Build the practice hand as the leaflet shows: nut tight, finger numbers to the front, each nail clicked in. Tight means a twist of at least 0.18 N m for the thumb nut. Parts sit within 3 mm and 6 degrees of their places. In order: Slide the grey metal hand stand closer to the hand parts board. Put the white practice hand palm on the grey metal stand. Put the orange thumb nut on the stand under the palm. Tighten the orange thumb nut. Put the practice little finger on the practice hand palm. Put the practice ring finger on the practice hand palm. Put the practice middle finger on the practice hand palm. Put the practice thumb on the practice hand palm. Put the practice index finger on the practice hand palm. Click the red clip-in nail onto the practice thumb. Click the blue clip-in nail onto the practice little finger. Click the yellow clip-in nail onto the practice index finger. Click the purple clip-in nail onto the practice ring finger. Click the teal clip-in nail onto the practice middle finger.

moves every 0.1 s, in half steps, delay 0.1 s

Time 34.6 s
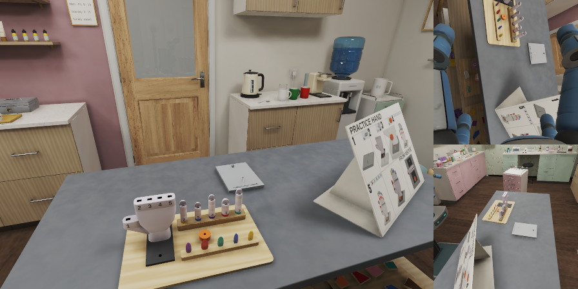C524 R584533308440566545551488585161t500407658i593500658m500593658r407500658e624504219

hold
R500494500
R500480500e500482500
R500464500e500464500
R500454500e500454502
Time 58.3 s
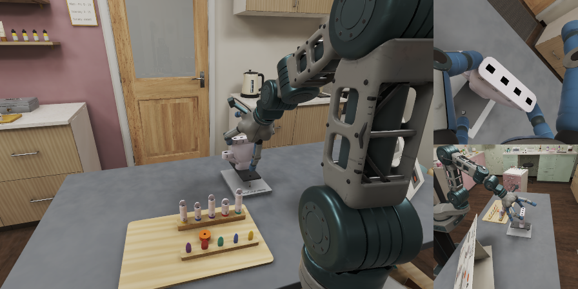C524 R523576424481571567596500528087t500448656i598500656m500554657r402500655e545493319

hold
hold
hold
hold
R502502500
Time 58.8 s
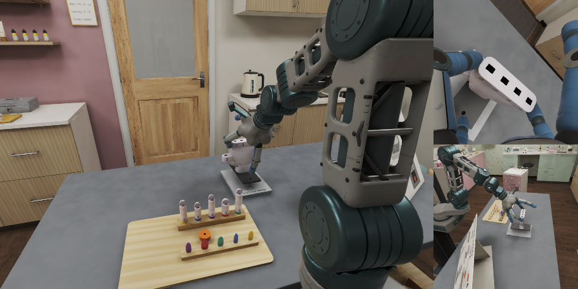C524 R523578424481571568596500528087t500448656i598500656m500554657r402500655e545493320

R502506500
R502508500500502500500
R500506500
R500508498
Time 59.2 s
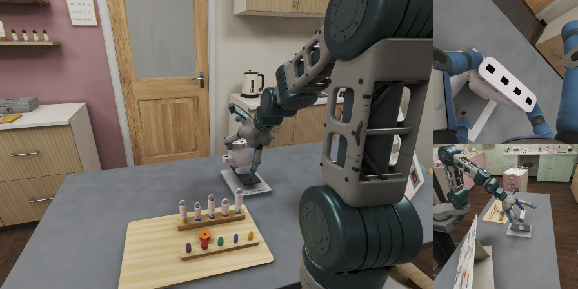C524 R523579424481571568596500527087t500448656i598500656m500554657r402500655e545493321

R500508498
R500510500
R500510500
R502512500
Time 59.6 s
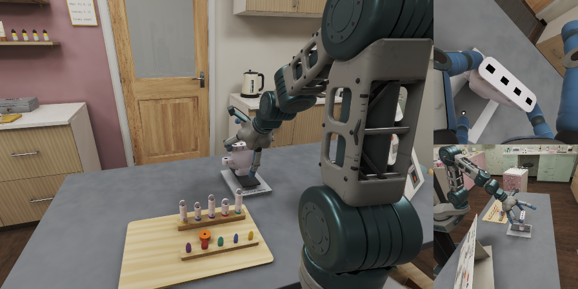C524 R523581424481571568596500527087t500448656i598500656m500554657r402500655e545493322

R502510500
R500508500
R500508498
R500508498
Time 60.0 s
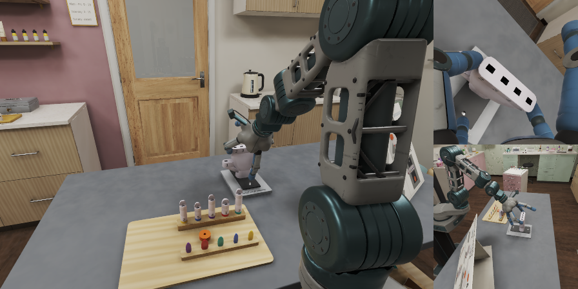C524 R523583424481571568596500527087t500448656i598500656m500554657r402500655e544493323

hold
R500502500
hold
hold
R500498500
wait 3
R500500500t500521496i499500500m500467491
Rt500504500i499500500m500494500
Rt500498500i501500500m500502500
Rt500497500i501500500m500503500
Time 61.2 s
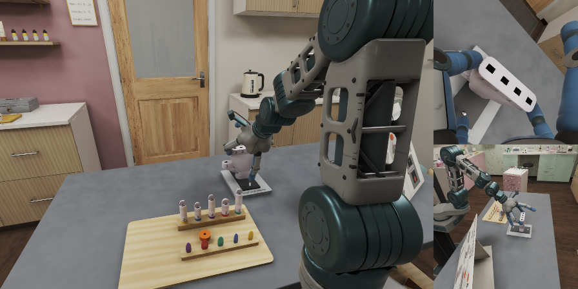C524 R523584424481571568596500527089t500447657i597500656m500555658r402500655e544494324

Rt500492500i505500498m500507500r495500498
Rt500490501i514500492m500509500r486500492
Rt500493501i515500491m500506500r483500490
Ri513500491m500502500r486500490
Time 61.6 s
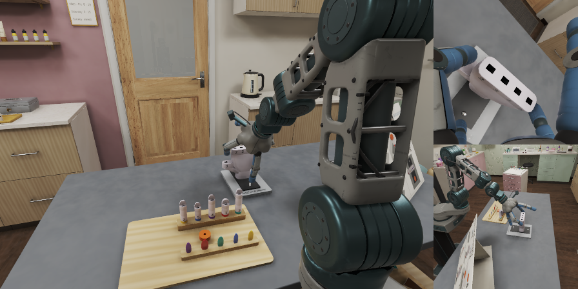C524 R523584424481571568596500527107t500437657i607500651m500563658r393500651e544494324

R500498500i510500493r488500491
R500490500i509500493
R500480500i508500493r494500495
R500468500
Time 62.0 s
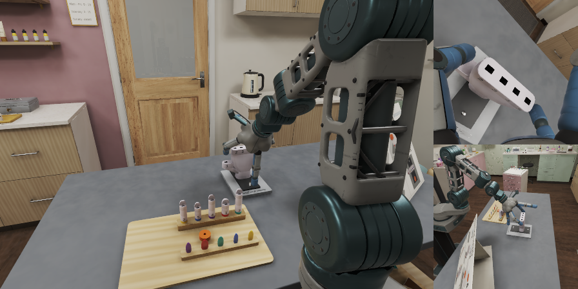C524 R523583424481571568596500527109t500436658i620500642m500564658r379500641e544493323

R500464498500498498500
R496472493496496493500r498500498
R493482485494492489500r499500499
R485490476493488485500
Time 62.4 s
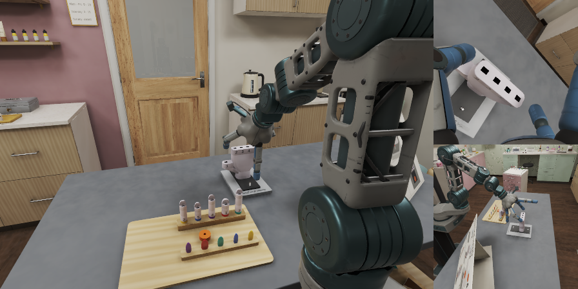C524 R523577423482573566596497529109t500436658i624500639m500564658r376500639e545493319

R482492469492486481500t500509500m500491500
R478494460489484478500t500512500m500488500
R474494454487482476500t500512500m500488500
R474494450485480476500t500512500m500488500
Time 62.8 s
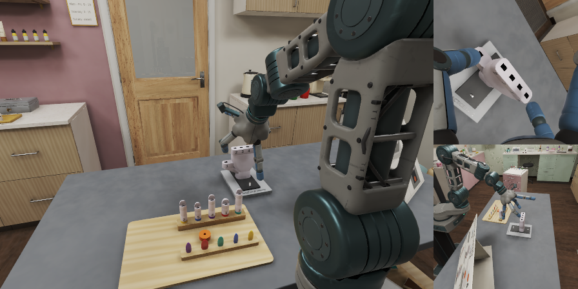C524 R519575416486579560591486540090t500446658i624500639m500555658r376500638e543492314

R474496450485480478500t500512500m500488500
R471498449485480478500t500512500m500488500
R471498449485480478500t500513500m500487500
R471498449485478478500t500512500m500487500
